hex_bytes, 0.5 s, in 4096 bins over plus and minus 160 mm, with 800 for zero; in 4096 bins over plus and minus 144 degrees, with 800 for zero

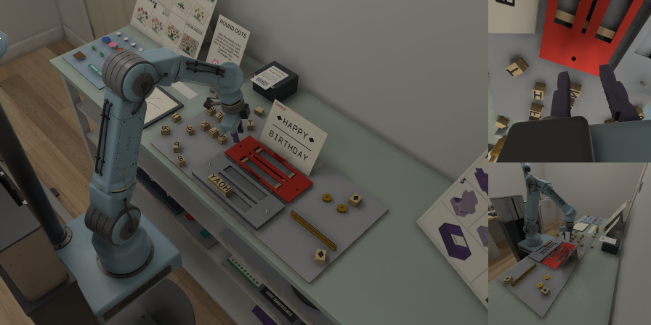R -12 1002 1042, 20 98 -6, -28 0 -96, 34. Camera 1087, 0 74 67, 100 0 0

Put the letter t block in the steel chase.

75934E87583784F73A881
